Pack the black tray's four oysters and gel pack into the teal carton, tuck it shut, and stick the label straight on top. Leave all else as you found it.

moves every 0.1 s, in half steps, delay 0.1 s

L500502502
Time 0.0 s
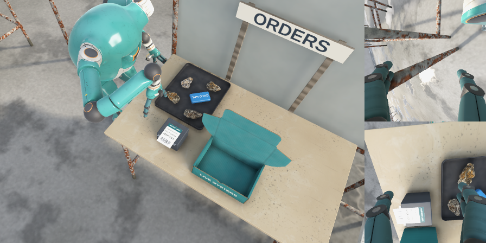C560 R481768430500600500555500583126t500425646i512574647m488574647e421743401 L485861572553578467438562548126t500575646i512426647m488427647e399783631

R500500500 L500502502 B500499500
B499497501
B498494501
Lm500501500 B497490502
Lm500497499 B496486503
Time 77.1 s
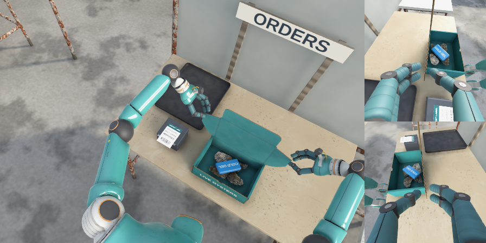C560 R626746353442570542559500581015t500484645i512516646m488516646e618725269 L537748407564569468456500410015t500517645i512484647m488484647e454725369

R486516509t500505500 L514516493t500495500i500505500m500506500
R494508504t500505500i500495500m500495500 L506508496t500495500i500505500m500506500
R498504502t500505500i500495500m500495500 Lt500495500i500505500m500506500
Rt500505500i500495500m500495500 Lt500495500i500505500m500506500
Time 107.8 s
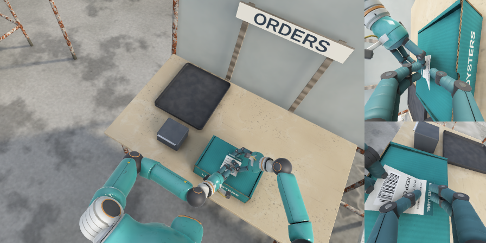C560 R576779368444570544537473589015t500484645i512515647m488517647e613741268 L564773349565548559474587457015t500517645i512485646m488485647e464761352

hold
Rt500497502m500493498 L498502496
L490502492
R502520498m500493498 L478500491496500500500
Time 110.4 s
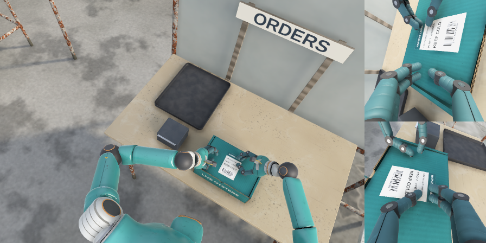C560 R581779364444570544537473589012t500485645i512515647m488514646e616741264 L549780369560570538478560423013t500514645i512485646m488485647e442755357

R443516532m500499501 Lt500510503
R443516530t500495501m500501501 Lt500511504
R454516508m500503502 Lt500512504
R473516481m500504503 Lt500513504
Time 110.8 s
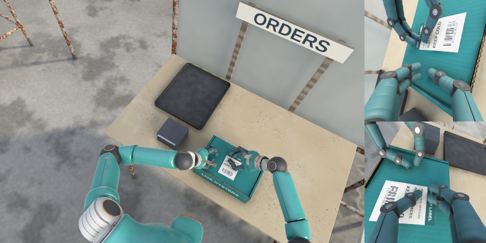C560 R571779370444570544537473589011t500485645i512515647m488510645e612742270 L549780369560570538478560423012t500514644i512485646m488485647e442755357

R507516466m500504503e519504471
R537516463t500495502 Lt500514504
R557516462 Lt500514504
R558516460m500496499 Lt500515504
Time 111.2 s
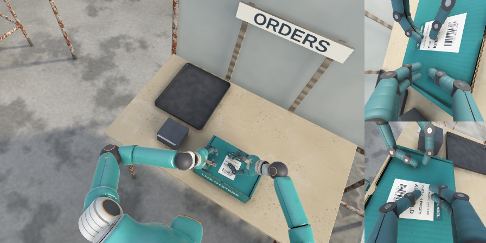C560 R575779363444570544536473589017t500483645i512515647m488519648e616742263 L549780369561570538478560423013t500515644i512485646m488485647e442755357

R528516453m500495498 L500514502
R492516450 Lt500515504
R463516477m500493498 Lt500516504
R448516510m500493498 Lt500516505
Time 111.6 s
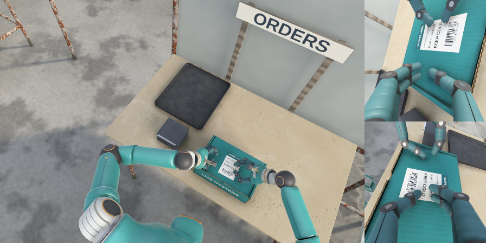C560 R576779355444570545537473589015t500484645i512515647m488518648e620743256 L549780369560570538478560423014t500515644i512485646m488485647e442755357

R441514528m500494498
R441514528 Lt500516505
R456516506 Lt500516504
R475514481m500500501e504502490
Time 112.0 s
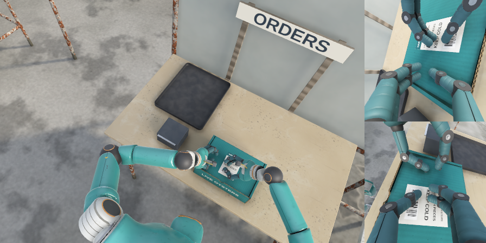C560 R565779360444570544537473589012t500484645i512515647m488512645e616744261 L549780369561570538478561424014t500516645i512485646m488485647e442755357

R507514466m500501501 Lt500516504
R537514463m500499501
R557514464
R559514466
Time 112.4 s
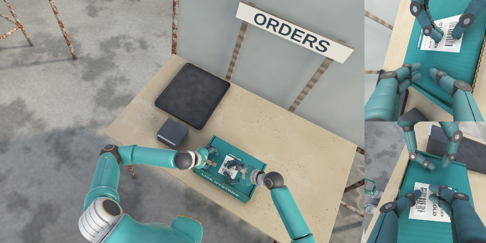C560 R568779354444570544537473589014t500484645i512515647m488515647e619743257 L549780369561570538478561423015t500516645i512485646m488485647e442755357

R541514476t500497501
hold
hold
Rm500498499 Lt500515504
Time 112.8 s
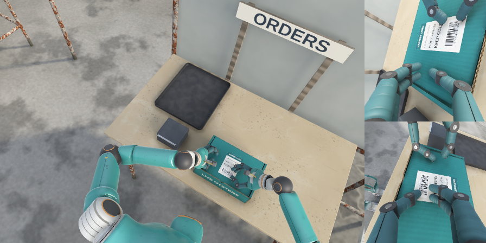C560 R574779350444570544536473589015t500483646i512515647m488515647e621743251 L549780369561570538478561423015t500516645i512485646m488485647e442755357

Rt500498501 L500516500
R508506496 L500508500498498502500
R512494494496502500500t500493501i500504500m500502499 L496498502t500519503i500496500m500496499
R525476485494506502500t500483500i500512500m500512499 L482480507494498500500t500528501i500487500m500487499
R539458475494510506500t500479499i500517500m500519500 L461462515488494496500t500533499i500483501m500483500
R562452458492516510500t500487499 L439448526482490491500t500527497i500486500e436460508
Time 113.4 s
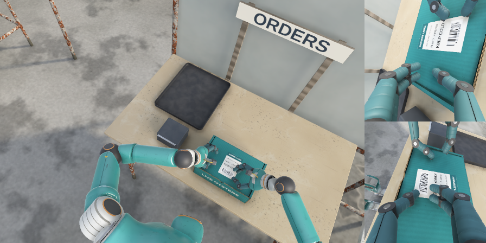C560 R576777349444571543538476589024t500477646i512519647m488517646e623742250 L548777370560571537479559422030t500528647i512481646m488481646e441754358

R580456445489520514500t500496500 L427442535478488489500t500501498i500492500
R590458439487522516500t500501500 L425446537478488489500t500488500
R594460440487524516500m500501500e523462429 L429452535478488489500t500484501
R588462443487524516500i500501500 L447464526484490491500t500490500
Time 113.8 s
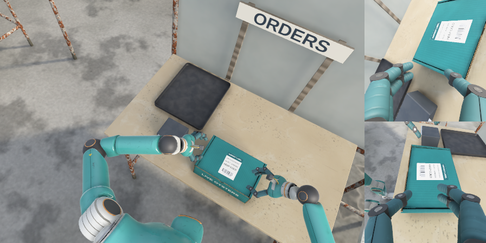C560 R593767338444569547552486584050t500465646i512532647m488533646e628735237 L533765377563571532490548413060t500544645i512468647m488468647e425745358

R580466447487520514500 L465478517490494496500
R562474460492514510500 L484492507494498498500
R539486475494510508500 L496500504t500499500
R518494489
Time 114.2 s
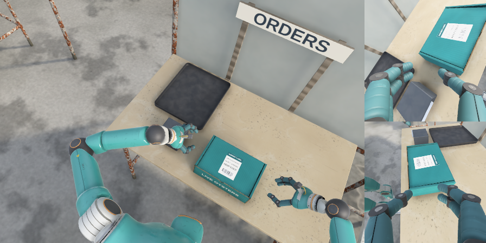C560 R611758327445567550566498575050t500465646i512533647m488533646e632728224 L525759381565570529497541409050t500535645i512467647m488467647e416740356

R506500496
hold
hold
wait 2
R500506500 L498504498
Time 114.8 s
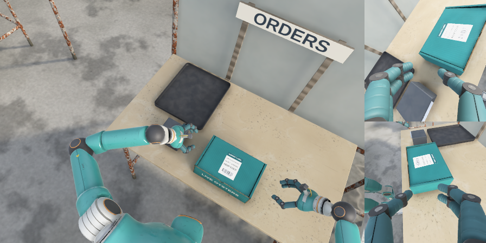C560 R612757326445567550567500574050t500465646i512533647m488533646e632727223 L525759381565570529497541409050t500534645i512467647m488467647e416740356

hold
hold
L500502500
hold
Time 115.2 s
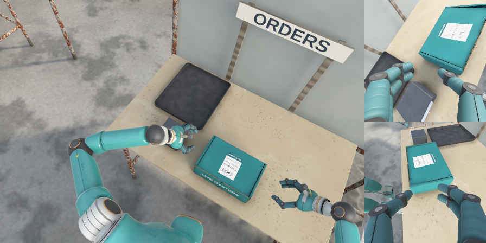C560 R612758326445567550567500574050t500465646i512533647m488533646e632728223 L524759381565570529497541409050t500534645i512467647m488467647e416740356

hold
hold
hold
hold
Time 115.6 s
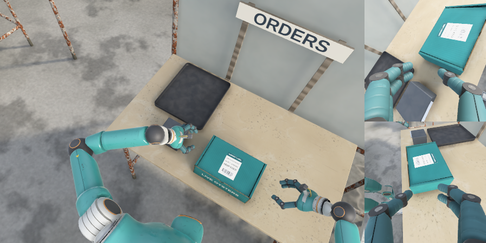C560 R612758326445567550567500574050t500465646i512533647m488533646e632728223 L524759381565570529497541409050t500534645i512467647m488467647e415740356

hold
hold
hold
hold
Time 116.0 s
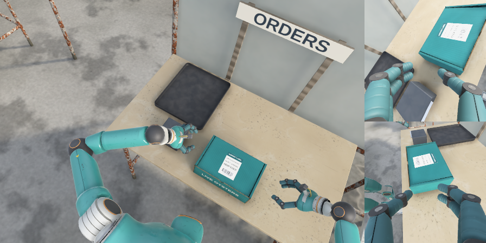C560 R612758326445567550567500574050t500465646i512533647m488533646e632728223 L524759381565570529497541409050t500534645i512467647m488467647e416740356

done
